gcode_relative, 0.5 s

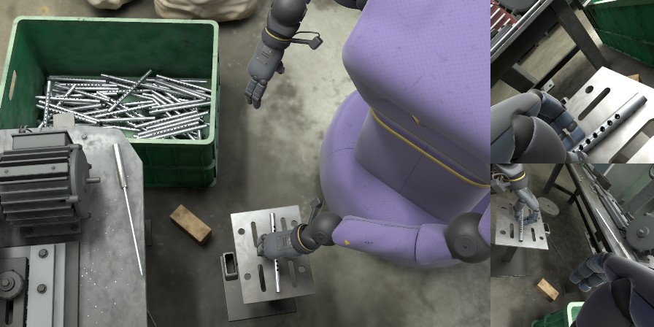R 275 -369 481, -8 0 -100, 100 0 -8, 83, tips 17 -11 104, 26 92 107, 7 92 107. L 524 -144 301, 1 1 -100, -67 74 0, 10, tips 17 -27 105, 26 -52 107, 7 -52 107. Camera 924 53 1730, -34 -25 -91, -62 78 2

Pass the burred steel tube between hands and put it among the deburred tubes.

T2 G91 G1 X-11.8 Y-3.7 Z-0.5 A-0.7 B-0.8 C1.5 S0.0
T2 M100 (thumb) 2.9 -20.4 -7.7
T2 M100 (index) 0.0 12.2 -5.7
T2 M100 (middle) 0.0 5.2 -2.7
